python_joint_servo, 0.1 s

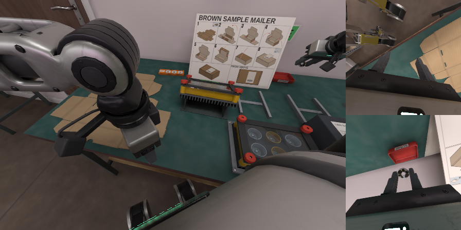R joints 79 97 -76 62 -94 54 6, 363 -784 123, 50 -40 -77, 63 78 0, 31. L joints 104 12 -88 123 104 -86 -149, 254 -14 108, 0 -1 -100, 98 17 0, 70. Torso joints 264. Base. Head -23 50. Camera 111 -30 373, 59 -25 -77, -39 -92 0
right.servo_j([1.380, 1.691, -1.320, 1.083, -1.641, 0.944, 0.096])
right.gripper.move(0.031)
left.servo_j([1.815, 0.205, -1.541, 2.141, 1.810, -1.505, -2.607])
left.gripper.move(0.070)
torso.move(0.264)
base.move(0.000, 0.000, 0.000)
head.move(-0.396, 0.871)

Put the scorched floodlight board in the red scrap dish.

right.servo_j([1.327, 1.626, -1.403, 0.977, -1.552, 0.767, 0.050])
right.gripper.move(0.029)
